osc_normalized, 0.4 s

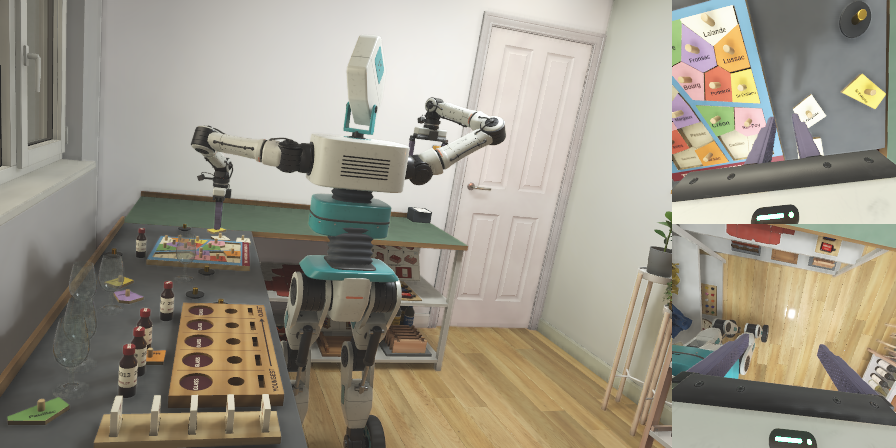R 282 -373 423, 0 0 -100, 0 -100 0, 128. L 454 440 77, -1 0 -100, 99 -13 -1, 31. Base. Camera -1669 539 614, 94 -27 -22, -25 -96 13

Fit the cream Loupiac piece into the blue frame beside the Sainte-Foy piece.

[0.000, 0.000, 0.000, 0.000, 0.000, 0.000, -1.00, 0.286, -0.085, -0.113, 0.006, -0.003, -0.017, 0.52, 0.000, 0.000, 0.000]
